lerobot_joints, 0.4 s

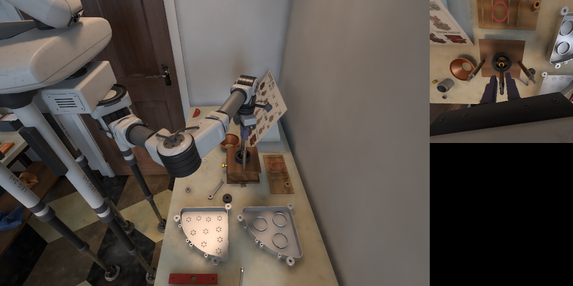R joints 47 99 -84 110 -80 93 48, 699 72 222, 0 -1 -100, 27 -96 0, 19. Torso joints 666. Base. Camera 622 -595 786, -5 74 -67, 100 2 -5
{"j1.pos": 46.7, "j2.pos": 98.7, "j3.pos": -84.3, "j4.pos": 109.8, "j5.pos": -79.8, "j6.pos": 92.7, "j7.pos": 48.3, "grip.pos": 17, "t1.pos": 666.1, "forward.pos": 0.0, "left.pos": 0.0, "turn_left.pos": 0.0}

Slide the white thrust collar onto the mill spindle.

{"j1.pos": 46.4, "j2.pos": 101.3, "j3.pos": -79.7, "j4.pos": 108.0, "j5.pos": -76.0, "j6.pos": 96.4, "j7.pos": 47.4, "grip.pos": 17, "t1.pos": 665.7, "forward.pos": 0.0, "left.pos": -0.1, "turn_left.pos": 0.0}
